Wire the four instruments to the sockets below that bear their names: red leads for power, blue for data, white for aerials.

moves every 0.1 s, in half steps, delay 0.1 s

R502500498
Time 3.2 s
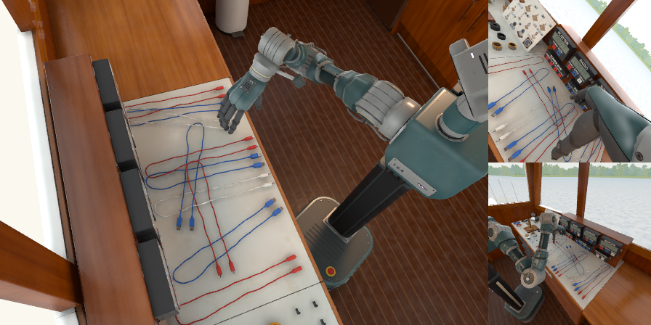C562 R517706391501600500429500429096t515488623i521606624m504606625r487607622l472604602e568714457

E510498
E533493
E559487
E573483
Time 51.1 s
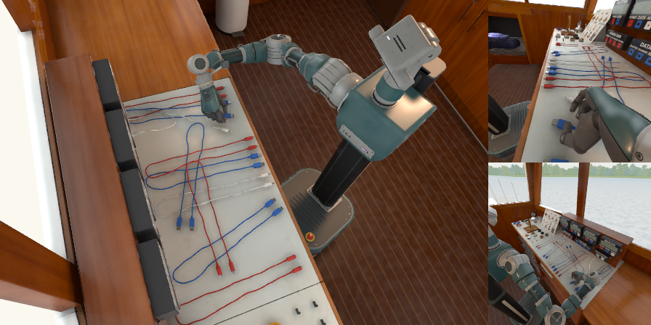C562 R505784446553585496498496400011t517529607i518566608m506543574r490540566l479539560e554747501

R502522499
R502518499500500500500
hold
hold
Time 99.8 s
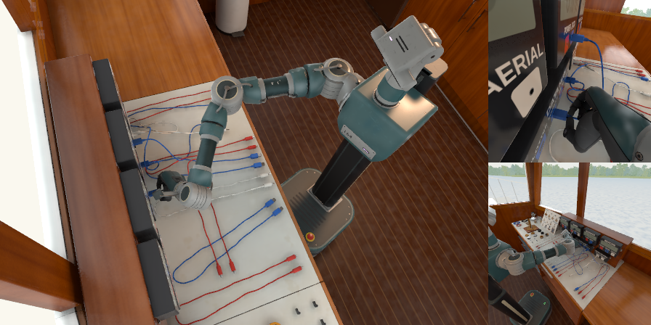C562 R450773361452587488476500597000t516538605i519553607m507543564r490541557l479541552e504715416

R508496502t501490501i498512501r500500507l500499504
R517482505t501489502i498513501
R528462510t501490502i499508501m499500502r500498504l500500502
R557440519t500497500i500502500m499500503r500500502e492452529
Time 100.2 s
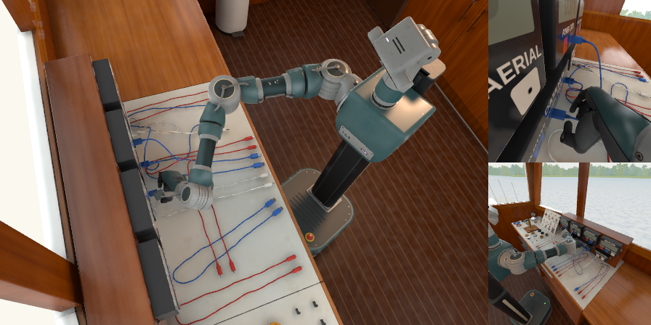C562 R452772361452587489476499597011t518529606i517566607m507543571r490541564l478540556e503714417

R585426529t500501500r500500501
R609430540499498502500l500500502
R613446543e507394529
R582470534e511394505
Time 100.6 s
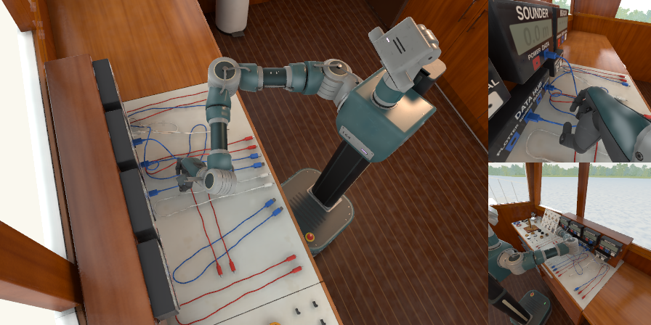C562 R470759368452587488475500597012t518528607i518566608m506543574r490540566l478540559e502705426

R544482520l501499501e510432501
R519500507
R506498502501502498500
hold
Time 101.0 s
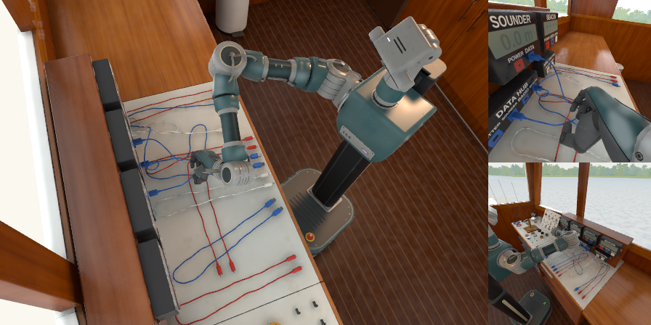C562 R479756372452587488475499597011t518528607i518566608m506543574r490540566l479539560e504690427

hold
B500501500
B503507500
B507520499
B512535499
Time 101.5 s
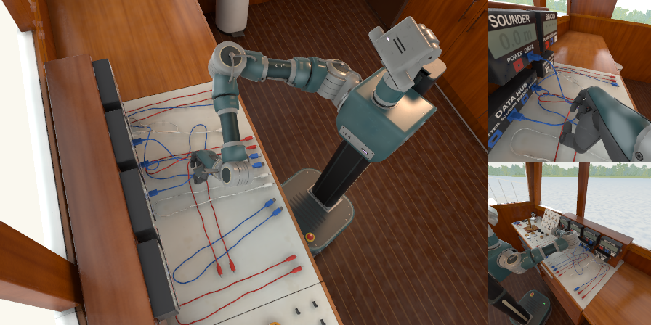C562 R479756371452587488476500597011t518528607i518566608m506543574r490540566l479539560e504690426

B516548499
B520556499
B521559499
B521558498
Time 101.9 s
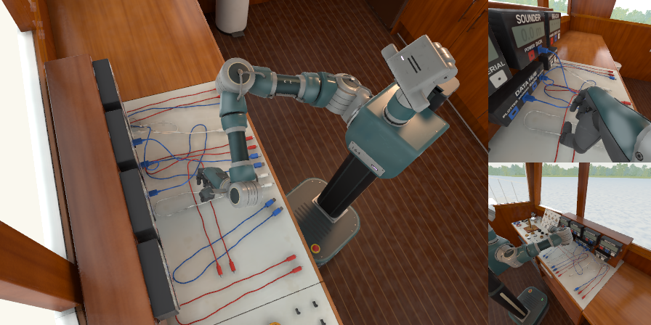C562 R486756354452587489476499597011t518528607i518566608m506543574r490540566l479539560e511690409

B519553499
B516545498
B512533499
B507519499
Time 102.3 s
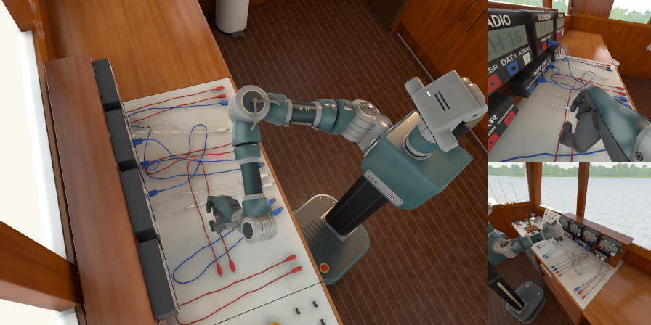C562 R494756332452587489477499597011t518528607i518566608m506543574r490540566l479539560e520690388

hold
hold
hold
hold
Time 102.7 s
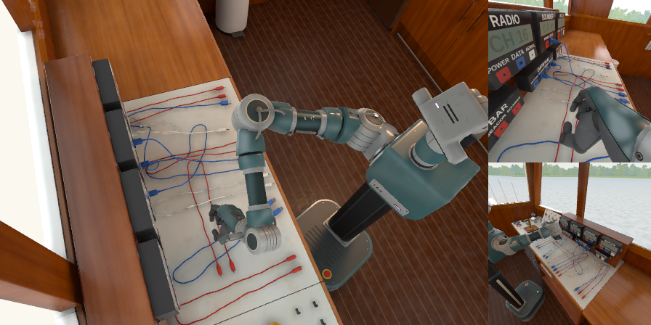C562 R496756328452587489477499597011t518528607i518566608m506543574r490540566l479539560e521690383

hold
hold
hold
hold
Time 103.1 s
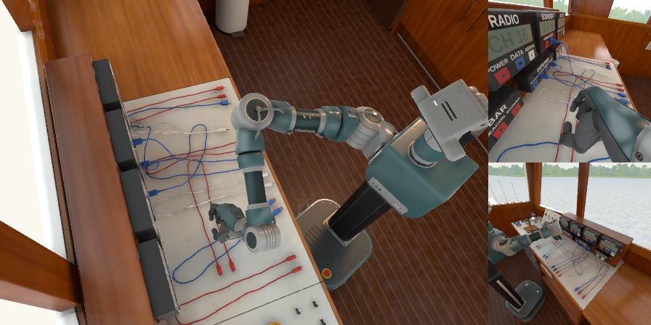C562 R496756328452587489477499597011t518528607i518566608m506543574r490540566l479539560e521690383

hold
R515500491500498500500e503490490
R530502481497492495500e506478485
R542504472491470485500e504480509
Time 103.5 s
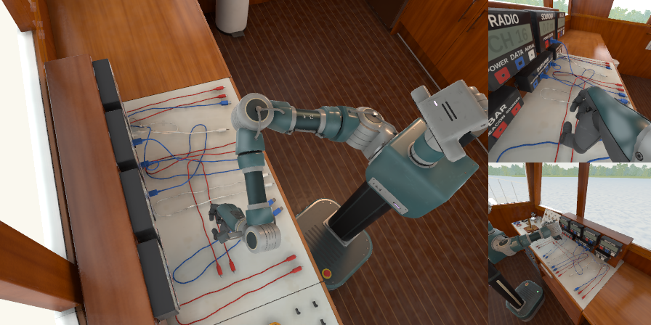C562 R496756328452587489476499597011t518528607i518566608m506543574r490540566l479539560e522690382

R547508471487446478500e501490546
R541514478484426475500e498508580
R532518481483416479500e498524603
R523520483483410487500
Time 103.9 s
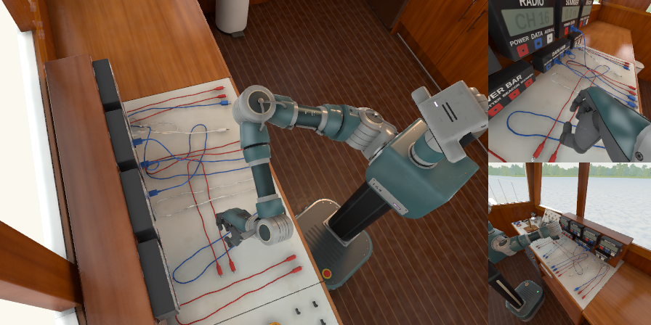C562 R505759321471590469446512584011t518528607i518566608m506543574r490540566l479539560e522687389

R519522484484408498500
R516524486485408509500
R514528485487408517500
R512534487487412526500
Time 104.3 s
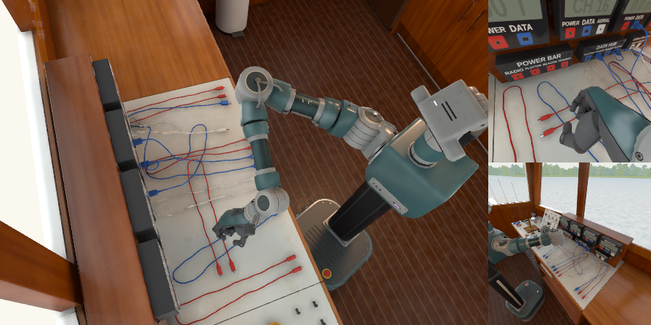C562 R510763317502586450408521533011t518528607i518566608m506543574r490540566l479539560e523694410

R509540488490418530500
R507544489493436529500e512542542
R504544491494454523500e507540522
R501538494497476514500e502536509
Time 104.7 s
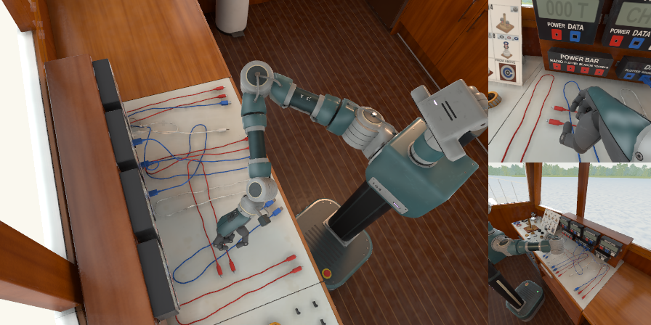C562 R513771314514585449403503477011t518528607i518566608m506543574r490540566l479539560e526702421

R499528496499490506500e499526504
R499518498e500516502
R500508500e501512504
hold
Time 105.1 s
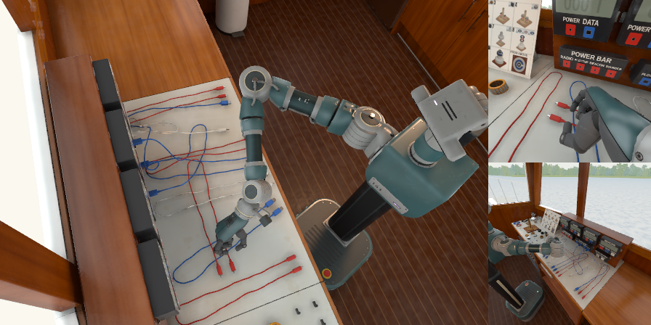C562 R512777313515585450406496466011t518528607i518566608m506543574r490540566l479539560e527708422

hold
hold
R502500499
R503502497
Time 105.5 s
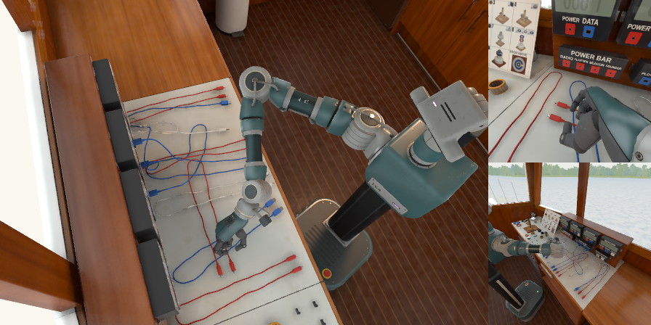C562 R512777313515585449406496466011t518528607i518566608m506543574r490540566l479539560e527708423

R503504488497502503500
R505504479496502509500
R508506469495502511500e491524477
R510506468495500511500e499554487
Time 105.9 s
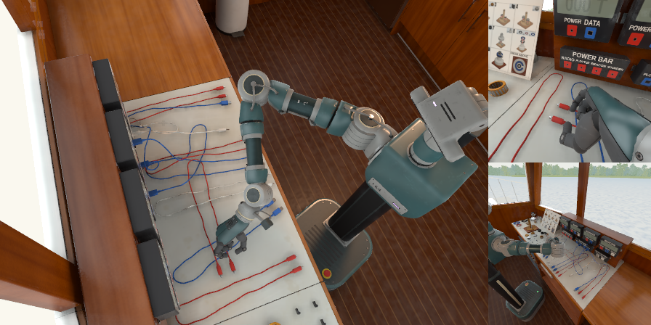C562 R512778310511585448406492467011t518528607i518566608m506543574r490540566l479539560e526710420

R511510472496500509500e510586501
R510514484496500507500e523602514
R503514497497502505500e533602523
R501512496e541604519
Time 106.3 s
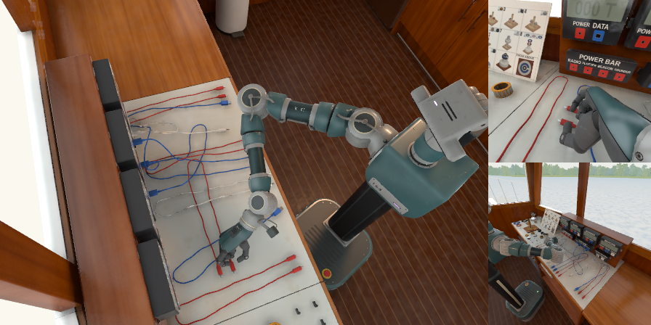C562 R514780305507584446407486466011t518528607i518566608m506543574r490540566l479539560e527725419

R507510489497500503500e549612509
R503512497499502504500e564620508
R495520511499504504500e574614509
R492526514499504502500e576602503
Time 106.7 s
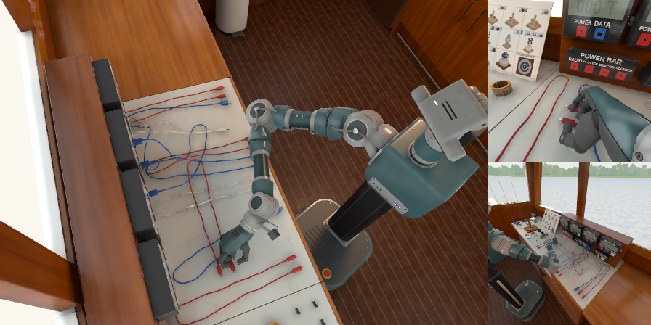C562 R514783304504584445407483467011t518528607i518566608m506543574r490540566l479539560e537747421

R496526509e569584495
R499522504500502500500e559566488
R501516502500502498500e540542490
R506508501501502494500
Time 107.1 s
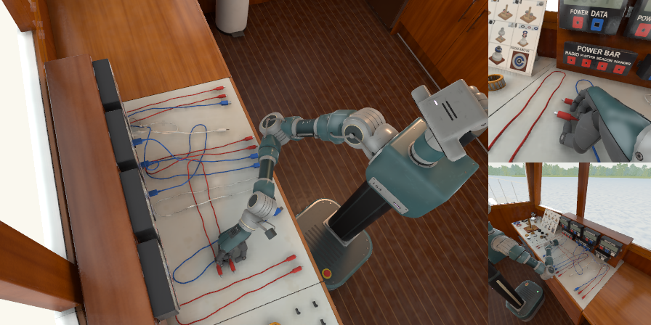C562 R513788305504583445407483468011t518528606i518566608m506543574r490540566l479539560e551765421

R510506501505500489500
R512506501507500481500
R512506501507500481500t499498501
R510504501503500488500t498497501
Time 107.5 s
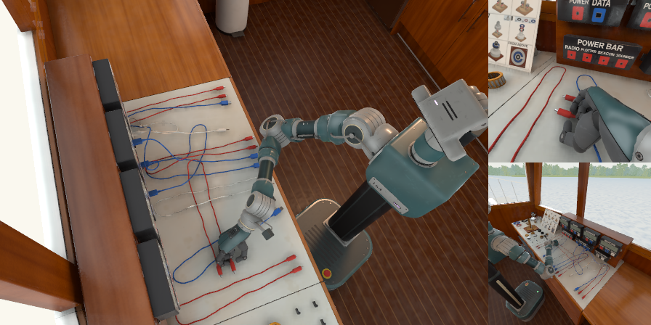C562 R514789306512584448406493468010t518530606i518566608m506543574r490540566l479539560e552766419

hold
R506502500500500498500t498497501r499500501
Rt498497501
hold
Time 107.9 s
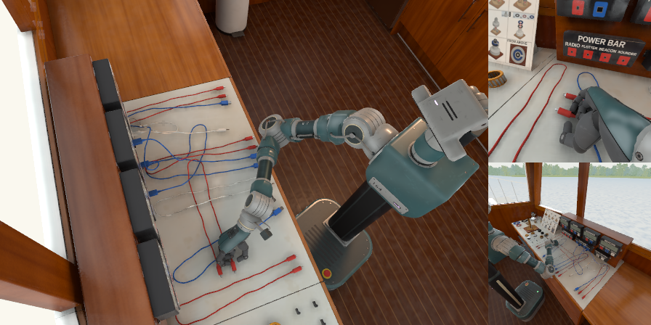C562 R515789306515585449405497468011t518529606i518566608m506543574r490540566l479539560e551765419

Rl500501499
R503504497t500503500i500495500
R504506493
R504508491
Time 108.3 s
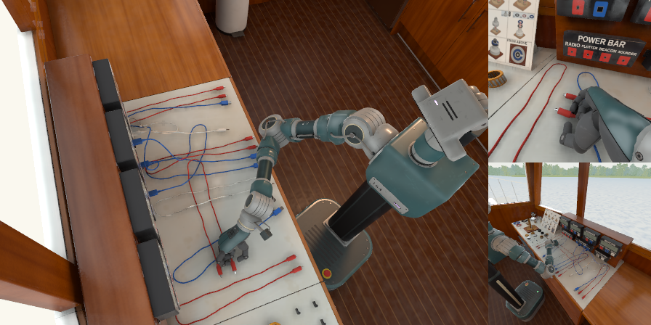C562 R515789306515585449405497468010t517529606i518564608m506543574r490540566l479540559e550765419

R504508491t500503501i501495500l500499501
Rt500502501i501495500
R506508493t500502501i501495500
R505506495t500502501i500499500
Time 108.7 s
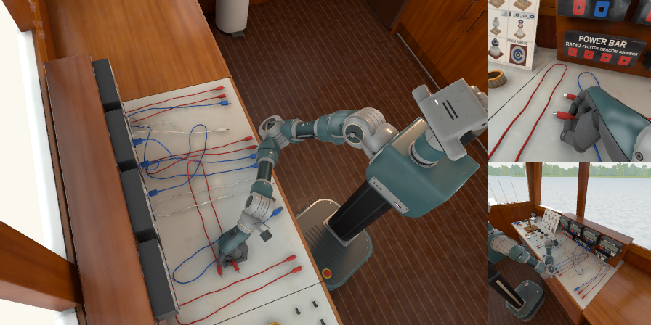C562 R515789305514585449405496468004t518533606i519559608m506543574r490540566l478539560e550766418

R505504495t500501500i500497499r501500500l501500499
R503498495t500505498i501493496m500500498r500500498l501501498
R505490495t500509496i502488494m500500497r500500497l501500497
R502474499t501511495i502488494r500500497l501500497
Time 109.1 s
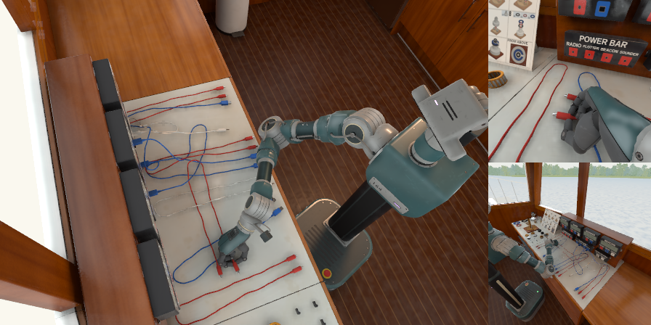C562 R515789305515585449405497468002t518533606i519558608m506543573r490540565l479539558e550766417

R497454503t500507497i501492497m500500497r500500497l501500497
R476442514504512486500t500505498i501495498m500500497r500500497
R449440528508530461500m500500497r500500497l500500498
R430444538515550450500t500506497m500500497r500500497l500500498
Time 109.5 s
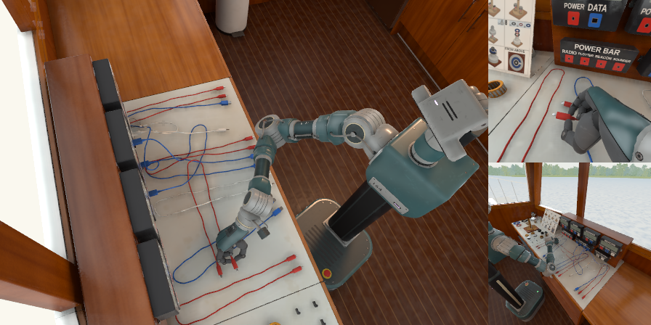C562 R512780307517584449404504473002t518533607i519557608m506543569r490540561l479539555e547763417

R428458539524566455500i501494497m500500497l500500498e457478435
R435472535529578468500t501507496i501493496m500500497r500501497l500501498e459478425
R441482528530586487500t501508496i501492496m500500497l500501498e452458436
R444488527530590506500t501509495i502491495m500501498e448438452
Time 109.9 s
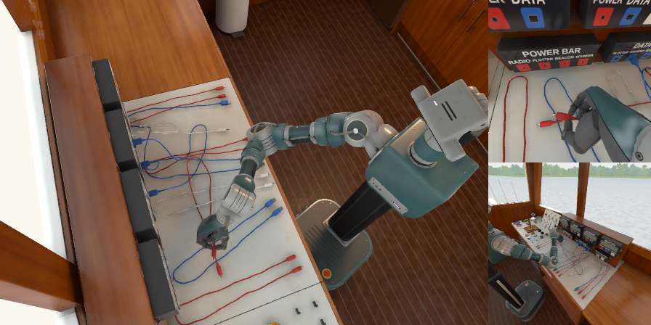C562 R497772315518586453408532523002t518533607i518557608m506543565r490540558l479540553e538758406

R444494525526590521500t501510495i502490495r500501499l500501499e452432455
R445498521519586532500t501511494i502489494m500501499e461438453
R447504515513582538500m500501499r500501499l500501499e468446446
R446506511508570539500r499501499e477454446
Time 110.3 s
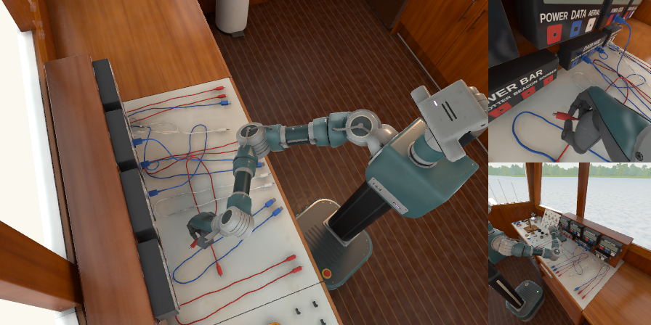C562 R483772320478592467438513577002t518533607i518556608m506544563r490541557l478541551e528745396

R447508507506550533500t501510495i502491495e483462452
R453510504503530521500t500506497i501494497r499502499e488468466
R465508501t500505497i501495497e493480480
R480504499e495486488
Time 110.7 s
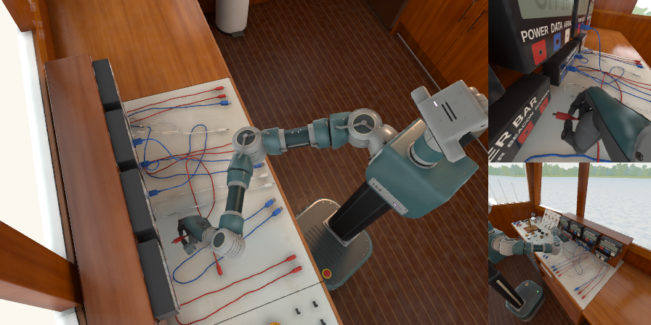C562 R471774323452586482465500594002t518533607i519556608m506545563r490543556l478542551e525737386

R492502498500500500500e497490495
R498500500e497490497
hold
hold
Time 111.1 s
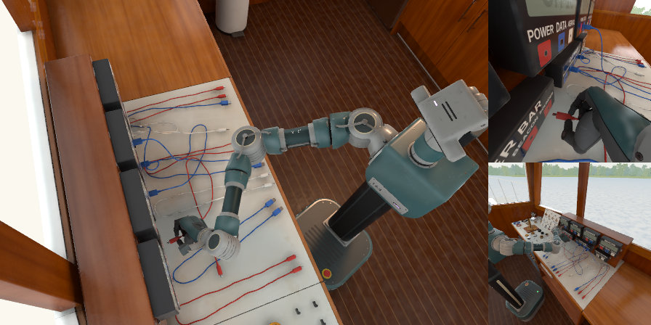C562 R469774322452586482465500594002t518533607i518557608m506545563r489543555l478542551e524734385

hold
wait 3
R499496498497514505500e498490483
R493494496495528511500e496478468
R491494496498522510500e495478470
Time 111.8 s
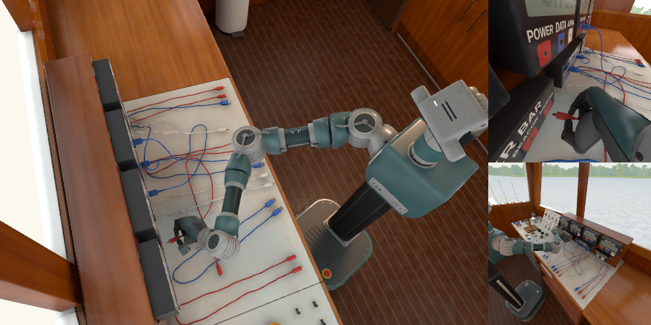C562 R468774322451585483468501595002t518533607i518557608m506545563r489543555l478542551e524733384

R491496496e496484483
R492498498500502500500e497486489
R494498498e498486493
R497498497e498488493
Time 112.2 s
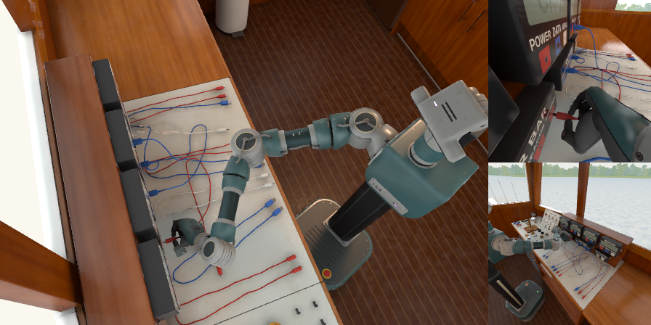C562 R466774322446583487478501598002t518533607i518557608m506545563r489543555l478542551e523729380

R497498497i501494497e498488493
Rt501506497i501493497
Rt502507497i502491496
Rt502508496i502491495
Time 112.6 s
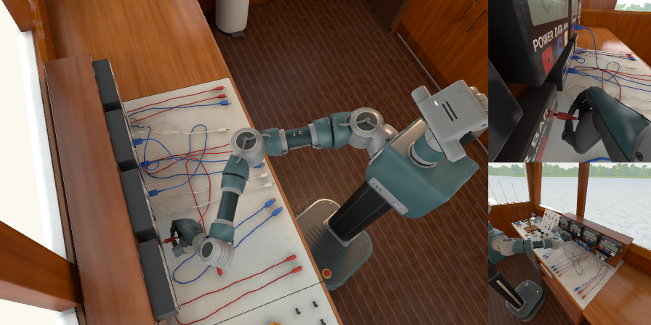C562 R465773322446583487478501598002t517534606i518557608m506545563r489543555l478542551e522727379

Rt502510495i502490494
Rt502511495i502489494
hold
R499498498t503514493i502486492r500500501
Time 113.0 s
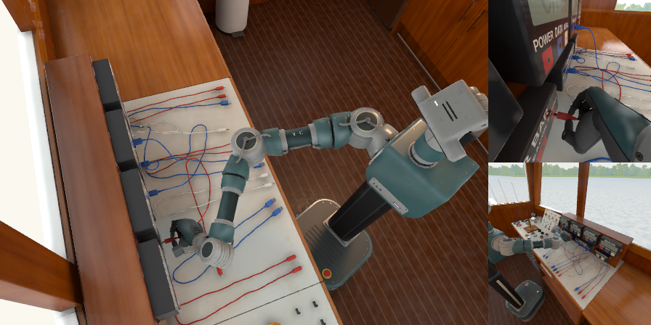C562 R465774322446583487478501598002t517534606i519557608m506545563r489543555l478542551e522727379

R497494495t504524484i501478483m500500501r500499502l501500501
R494492490500502502500t507531475i503472474r500499501e500490485
R490494491500506502500e501488482
R488494491499506504500t508532475i507471473r500501499e500486477
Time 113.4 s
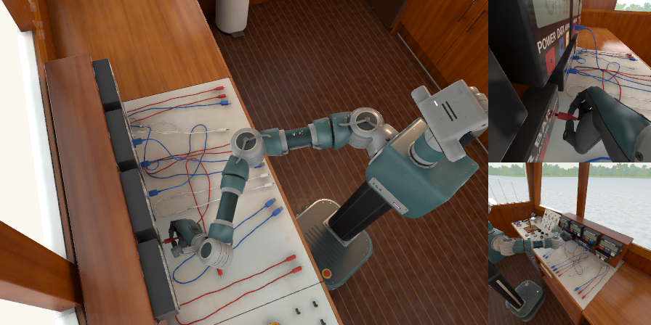C562 R464773321445583488479501598001t515535606i519557608m506545563r490543557l478541551e522726378

R486494492497506503500t508530476i508470473m500500499l500500499e500486484
R483494494497506503500t508529477e501488482
Rt508529476
hold
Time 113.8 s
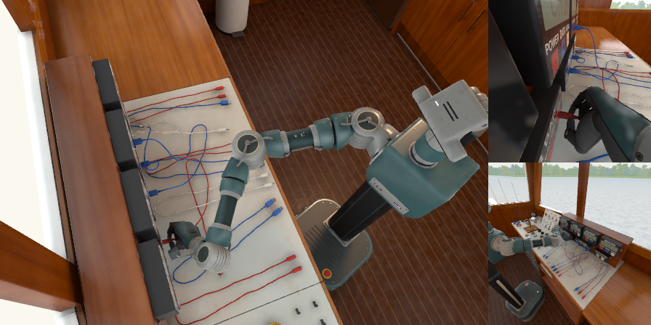C562 R463773320444582489483502599000t514537605i518559608m506545563r490543556l478542551e522724374

R492498498
hold
hold
R498498501t508526480i507470477m500500501r500499500l500500501
R503498503t506515492i504482489m500499505r500499502l501498502e497490503
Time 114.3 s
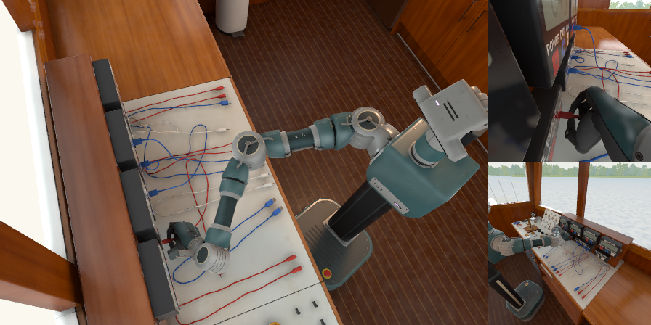C562 R462773319443582489484502599000t513538605i518560608m506545563r490543556l478541551e522723374

R505498505t505498500i501499498m500499509r500499505l501498505e497486505
R506496508t504491501i499506500m500501508r500498506l501498507e496482507
R514488508t504490501i499508500m500500504r500499504l500499506e496480509
R530474510t503491501i499508500m500500502r500500502e494470515
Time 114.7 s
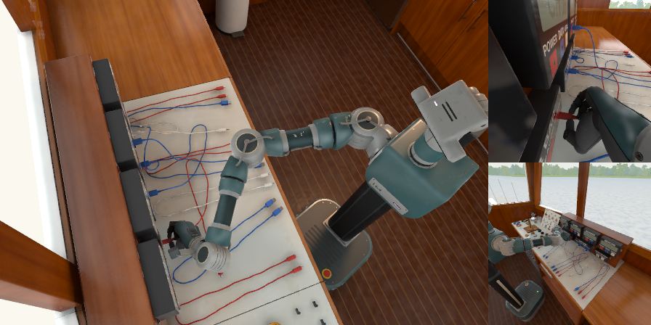C562 R463773320443581489484502599003t516534606i519560607m506544570r490542561l479539555e521721375

R561454518t501497500i500502500m500500502r500500502e491444533
R589444531496504499500t500501500m500499503r500500502l501500501e490422541
R608448544482518497500t499502500r500500502
R615458552467538493500r500500502
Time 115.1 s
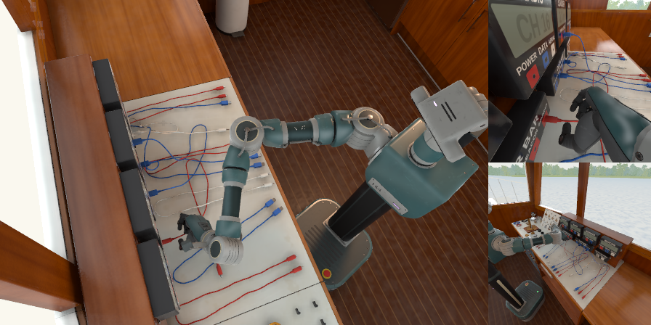C562 R474765324443581488485503599013t518527606i518567608m506544573r490541564l478539559e520710381

R608472553454558488500
R599482548450572485500r500499501
R588492543453582482500
R579498537459588481500
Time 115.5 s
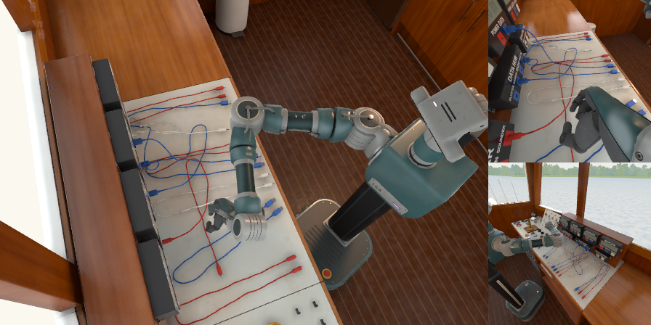C562 R496759334443581485521531593011t518528607i518566608m506543575r490541566l479539559e520710395

R570502533466592479500
R564504531474596475500
R560506530480598472500
R557510527489598470500
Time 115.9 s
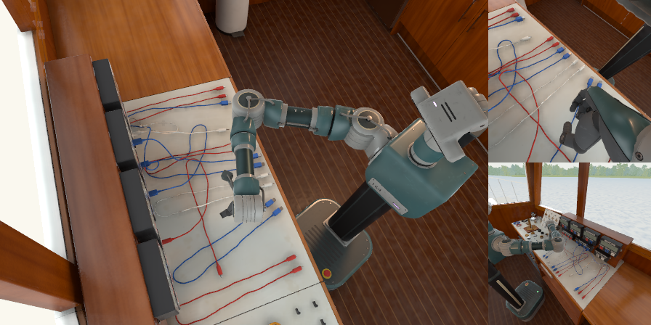C562 R510759342450586499574543551011t518528607i518566608m506543575r490540566l479539559e521714405

R551512526496596466500e510446550
R547516525501596463500
R545518526508598461500
R544528528513594456500
